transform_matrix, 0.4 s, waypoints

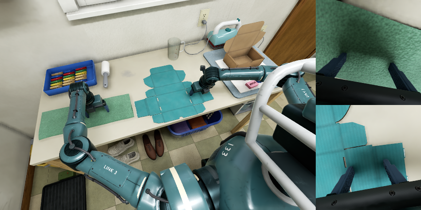R 513 -116 17, 29 0 -96, 0 -100 0, 69. L 558 467 20, 1 -1 -100, 1 -100 1, 100. Base. Camera 74 258 705, 52 -15 -84, -31 -95 -2
right matrix: 0.958 0.004 0.286 0.513 0.004 -1.000 0.001 -0.116 0.286 0.000 -0.958 0.017; gripper: 0.069
left matrix: 1.000 0.008 0.008 0.558 0.008 -1.000 -0.005 0.467 0.008 0.005 -1.000 0.020; gripper: 0.100
base: 0.000 0.000 0.000

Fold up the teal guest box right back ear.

right matrix: 0.961 0.002 0.275 0.496 0.002 -1.000 0.001 -0.167 0.275 0.000 -0.961 0.009; gripper: 0.070
left matrix: 1.000 0.007 0.007 0.559 0.007 -1.000 -0.005 0.467 0.007 0.005 -1.000 0.016
